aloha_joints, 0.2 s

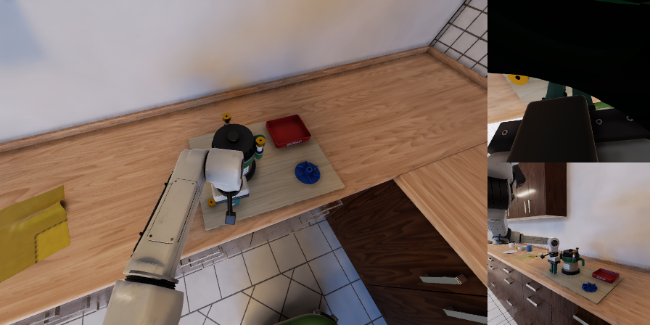R joints -80 64 103 98 -62 -82 -22, 707 165 34, 0 0 -100, 0 -100 0, 14. Torso joints 589. Base. Head -14 59. Camera 508 178 600, 50 -13 -86, -25 -97 0
[-1.403, 1.112, 1.802, 1.703, -1.085, -1.427, -0.389, 0.15, 0.589, 0.000, 0.000, 0.000, -0.250, 1.026]

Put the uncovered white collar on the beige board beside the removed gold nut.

[-1.403, 1.101, 1.814, 1.691, -1.067, -1.409, -0.390, 0.00, 0.589, 0.000, 0.000, 0.000, -0.248, 1.025]
